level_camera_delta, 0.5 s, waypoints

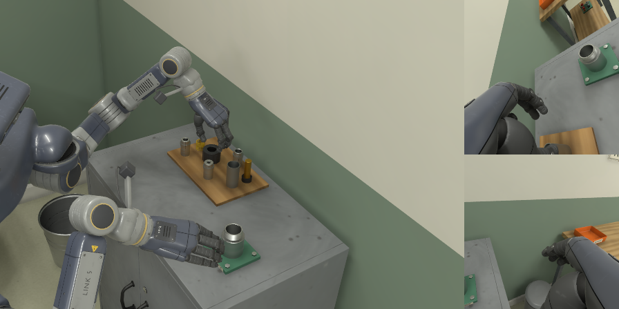R -32 803 823, 24 85 47, 97 -18 -17, 96, tips 15 -12 123, 21 106 124, 4 106 125, -13 107 122, -28 104 102. L -1 867 1286, 9 99 13, -82 0 58, 45, tips 16 -19 124, 23 -79 125, 6 -79 125, -10 -41 65, -21 -39 59. Base. Camera 1079, 4 58 82, 100 -6 0

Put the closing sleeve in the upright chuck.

R500499500500500500500 L567594569513556484509t500507500i500497500m501497500r500500501l500500500 B500500500
